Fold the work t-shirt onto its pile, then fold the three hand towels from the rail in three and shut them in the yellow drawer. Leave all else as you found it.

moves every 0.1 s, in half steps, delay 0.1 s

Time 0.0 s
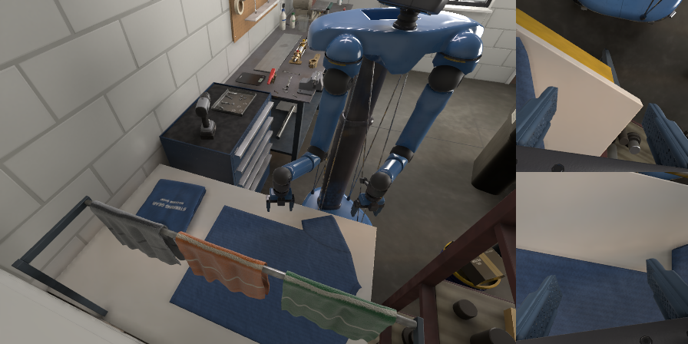C548 R522753419500600500600500503094e570719478 L620755413500600500600500502094e670716472

hold
E504490
E512465
E522434
E530411
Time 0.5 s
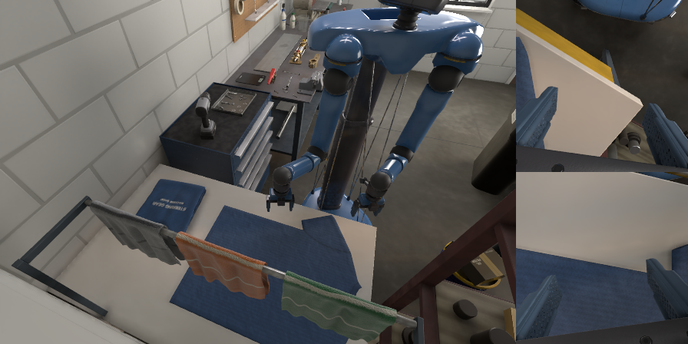C548 R522753419500600500600500503094e570719478 L620755413500600500600500502094e670716472

E531408
E525427
hold
hold
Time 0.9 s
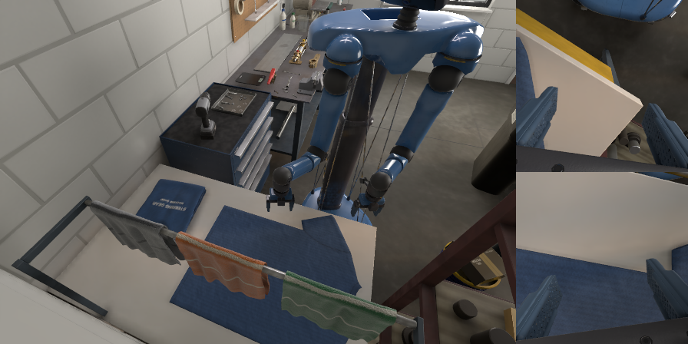C548 R522753419500600500600500503094e570719478 L620755413500600500600500502094e670716472

hold
hold
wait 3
E507500
E529498
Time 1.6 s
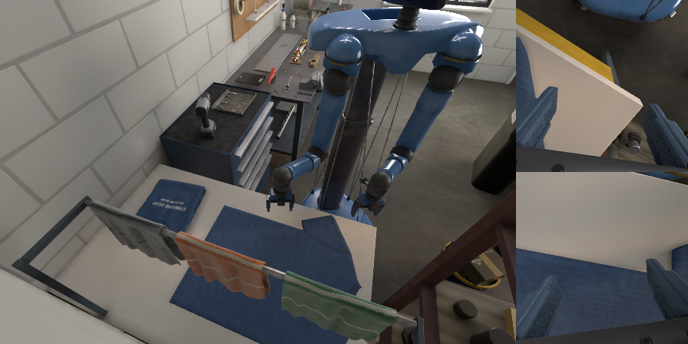C548 R522753419500600500600500503094e570719478 L620755413500600500600500502094e670716472

E561496
E593494
E614492
E619492
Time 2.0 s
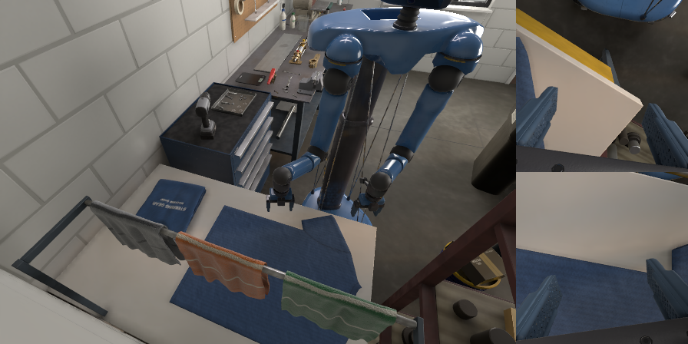C548 R522753419500600500600500503094e570719478 L620755413500600500600500502094e670716472

E606493
E578495
hold
hold
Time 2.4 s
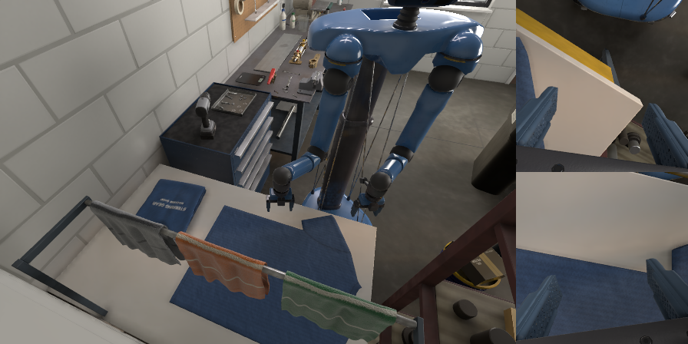C548 R522753419500600500600500503094e570719478 L620755413500600500600500502094e670716472

hold
hold
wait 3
E495500
E477500
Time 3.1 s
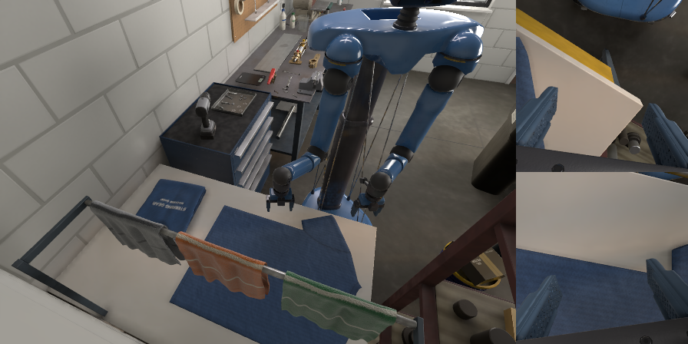C548 R522753419500600500600500503094e570719478 L620755413500600500600500502094e670716472

E450500
E418500
E389500
E366500
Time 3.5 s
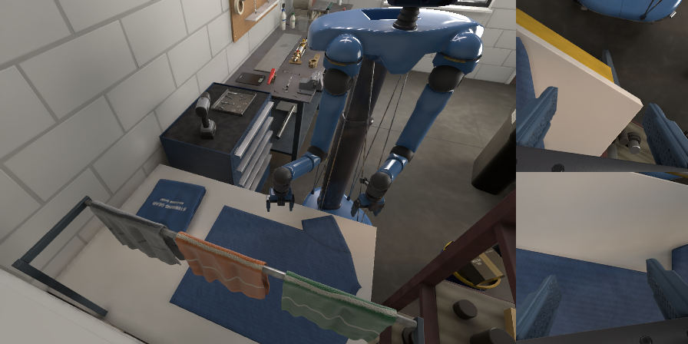C548 R522753419500600500600500503094e570719478 L620755413500600500600500502094e670716472

E351500
E345500
E348500
E361500
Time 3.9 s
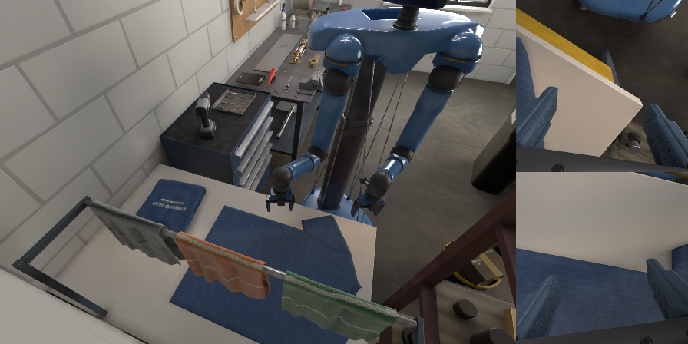C548 R522753419500600500600500503094e570719478 L620755413500600500600500502094e670716472

E381500
E409500
E443500
hold
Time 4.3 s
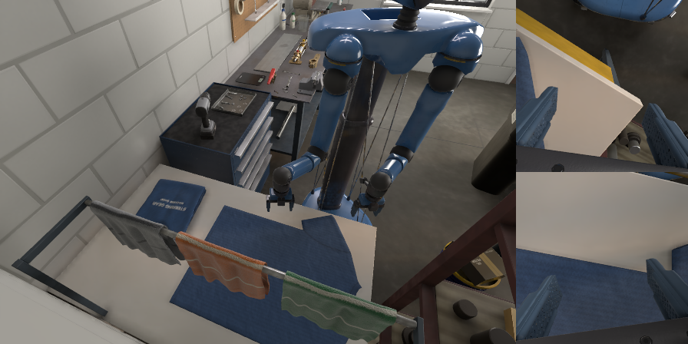C548 R522753419500600500600500503094e570719478 L620755413500600500600500502094e670716472

hold
hold
hold
hold
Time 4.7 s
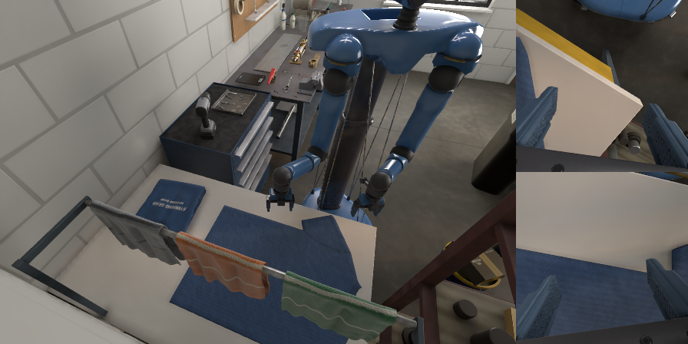C548 R522753419500600500600500503094e570719478 L620755413500600500600500502094e670716472

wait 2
E511503
E536510
E570519
E601528
E623534
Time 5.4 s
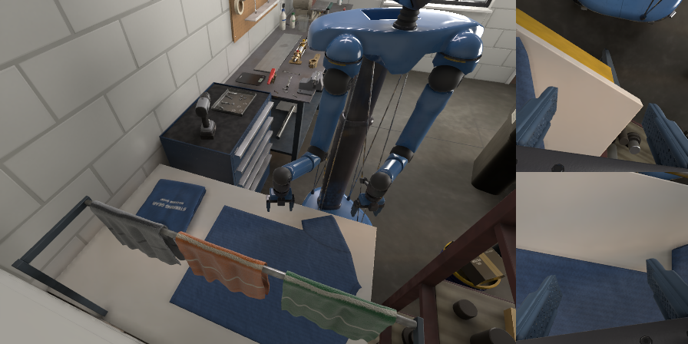C548 R522753419500600500600500503094e570719478 L620755413500600500600500502094e670716472

E631537
E623534
E600528
E565518
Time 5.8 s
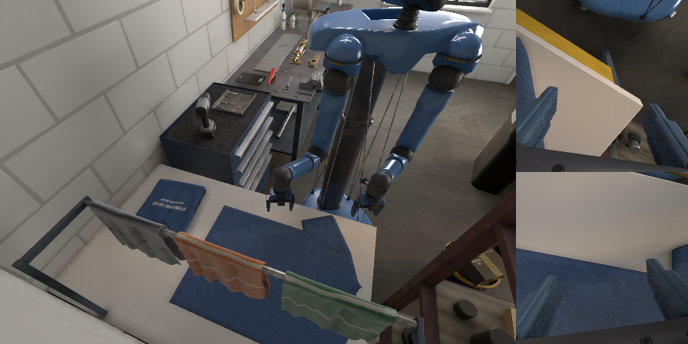C548 R522753419500600500600500503094e570719478 L620755413500600500600500502094e670716472

hold
hold
hold
hold
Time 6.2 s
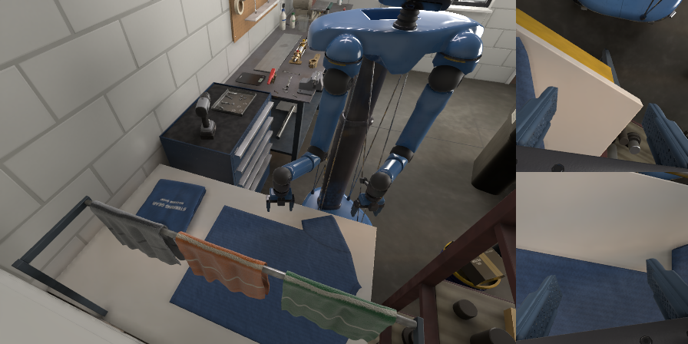C548 R522753419500600500600500503094e570719478 L620755413500600500600500502094e670716472

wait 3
E508499
E526495
E551490
E579484
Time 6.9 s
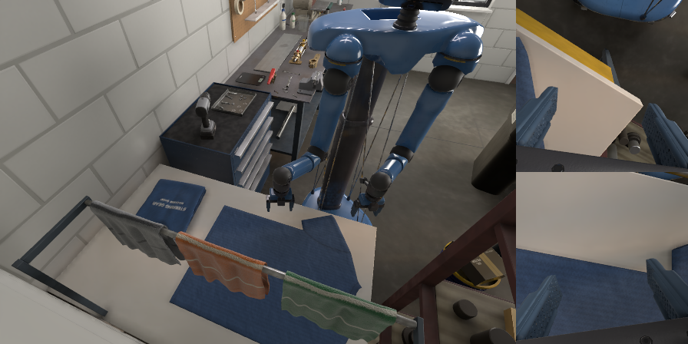C548 R522753419500600500600500503094e570719478 L620755413500600500600500502094e670716472

E606479
E629474
E648470
E661468
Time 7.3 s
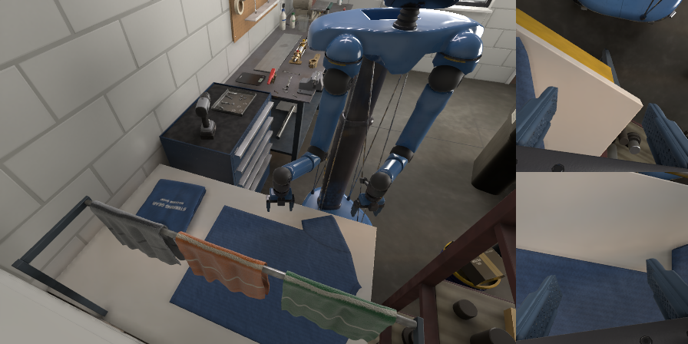C548 R522753419500600500600500503094e570719478 L620755413500600500600500502094e670716472

E668467
E670466
E664467
E653469
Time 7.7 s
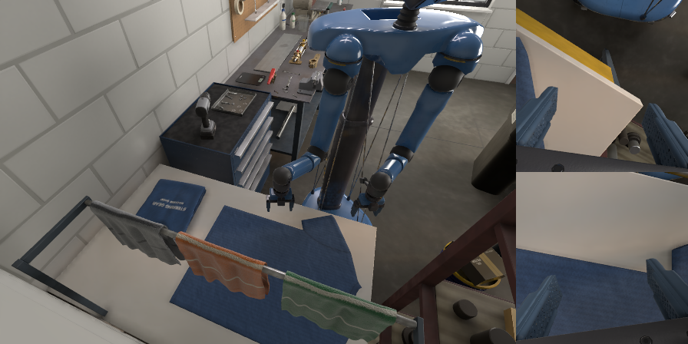C548 R522753419500600500600500503094e570719478 L620755413500600500600500502094e670716472

E636473
E614477
E588483
E558489
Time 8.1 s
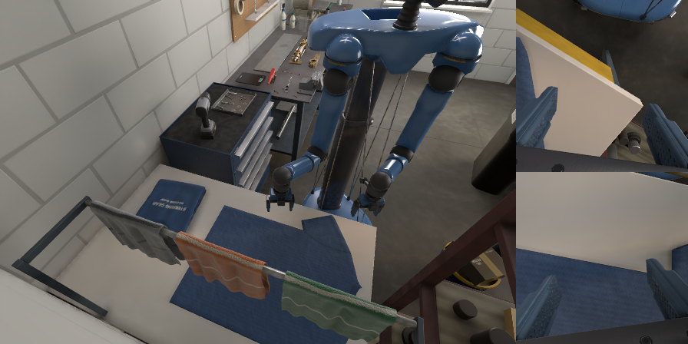C548 R522753419500600500600500503094e570719478 L620755413500600500600500502094e670716472

hold
hold
hold
hold
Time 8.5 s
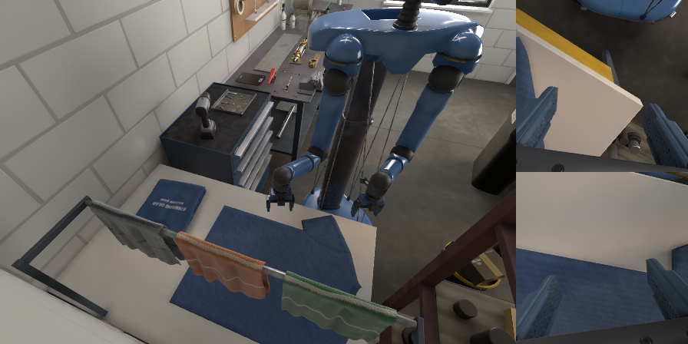C548 R522753419500600500600500503094e570719478 L620755413500600500600500502094e670716472

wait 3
E496501
E479504
E453510
E422516
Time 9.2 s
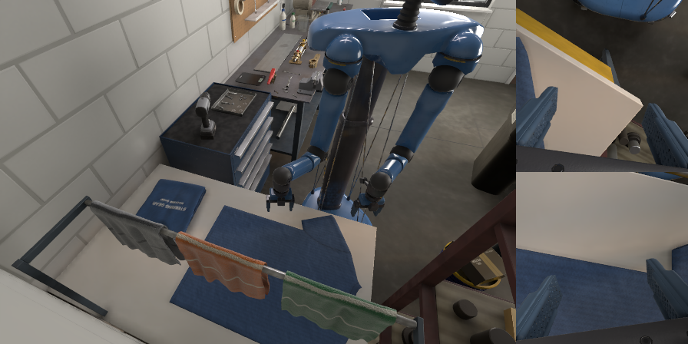C548 R522753419500600500600500503094e570719478 L620755413500600500600500502094e670716472

E394522
E370528
E352532
E341534
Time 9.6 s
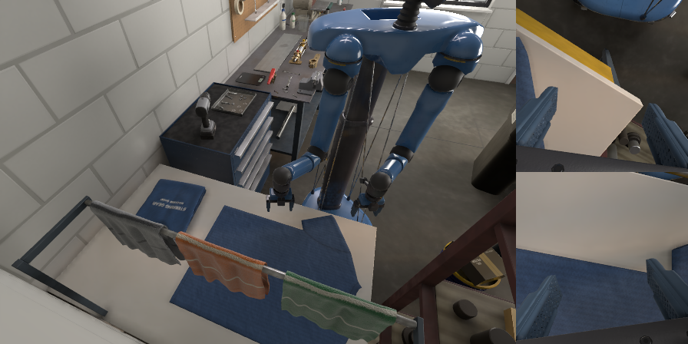C548 R522753419500600500600500503094e570719478 L620755413500600500600500502094e670716472

E338534
E344533
E357530
E378526
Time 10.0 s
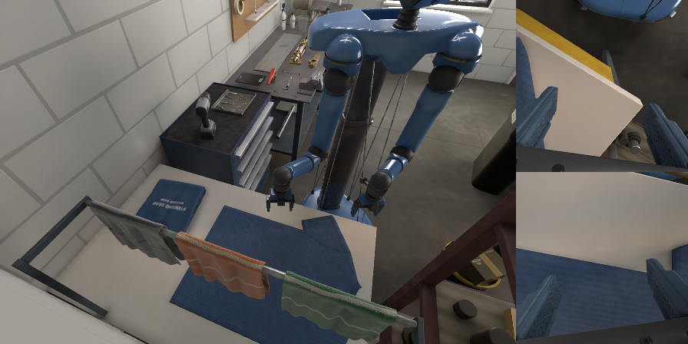C548 R522753419500600500600500503094e570719478 L620755413500600500600500502094e670716472

E405520
E436514
hold
hold
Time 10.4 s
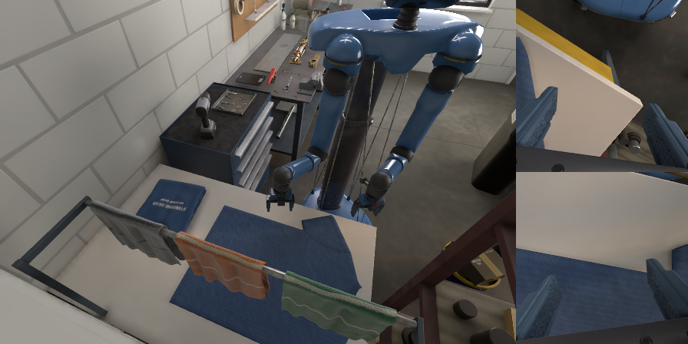C548 R522753419500600500600500503094e570719478 L620755413500600500600500502094e670716472

hold
hold
hold
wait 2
B500499499
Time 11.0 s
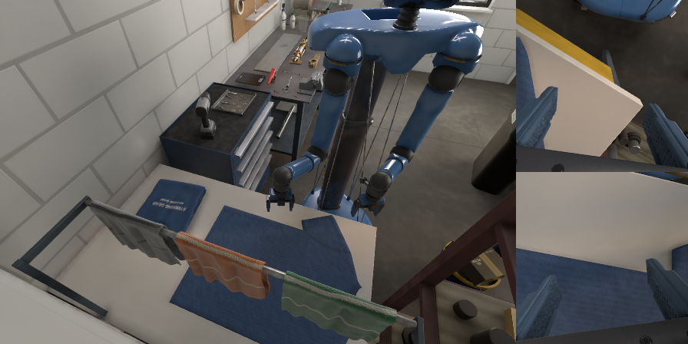C548 R522753419500600500600500503094e570719478 L620755413500600500600500502094e670716472

B498495496
B496488491
B495481485
B493475481
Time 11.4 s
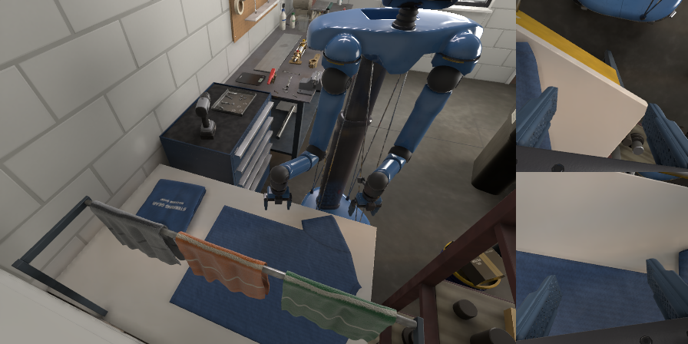C548 R516752423499600500600501500094e565719480 L613755414500600500600500500094e664716472

B491470477
B489465473
B488461469
B487458467
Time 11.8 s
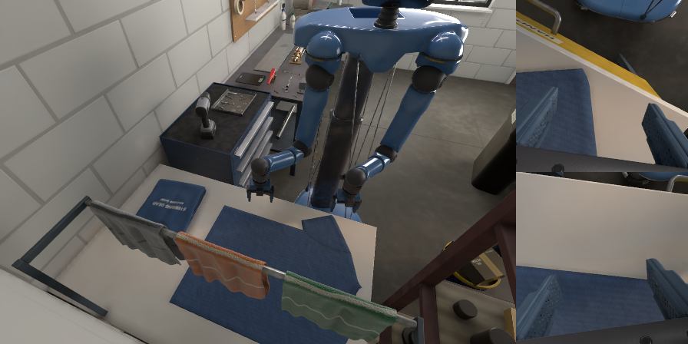C548 R497753435500600500600500493094e552719487 L593755420500600500600500493094e652716473

B486457465
B486455464
B486455464
B486455465
